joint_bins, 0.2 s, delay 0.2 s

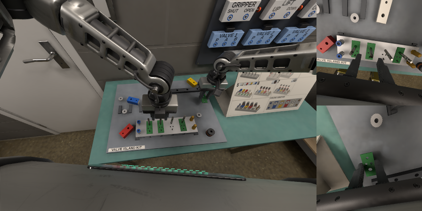R joints 94 39 -122 91 -87 60 -135, 469 -218 881, 0 0 -100, -8 100 0, 27. L joints 108 10 -121 118 -86 57 107, 302 12 945, 1 0 -100, 7 -100 0, 39. Torso joints 471. Base. Head 4 57. Camera 110 4 1330, 54 4 -84, 7 -100 0

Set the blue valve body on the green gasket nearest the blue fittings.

141 120 133 160 128 135 163 0 120 152 131 121 125 139 29 106 128 128 128 128 128 128
